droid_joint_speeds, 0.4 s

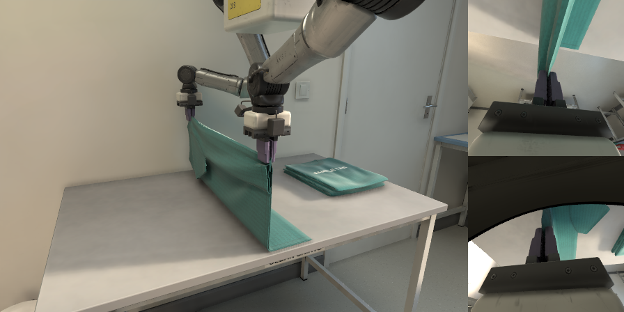R joints -30 -9 35 133 10 -103 58, 148 -371 253, 0 0 -100, -100 0 0, 4. L joints 46 61 -120 138 20 -70 8, 148 254 254, 0 0 -100, -100 0 0, 4. Torso joints 662. Base. Camera 491 831 449, -40 -87 -28, -91 41 0

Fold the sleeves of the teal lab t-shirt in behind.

[-0.01, 0.00, 0.01, 0.01, 0.01, 0.00, -0.01, 1.00, -0.01, 0.00, 0.00, 0.01, -0.02, 0.00, 0.01, 1.00, 0.000, 0.003, 0.000, 0.000]
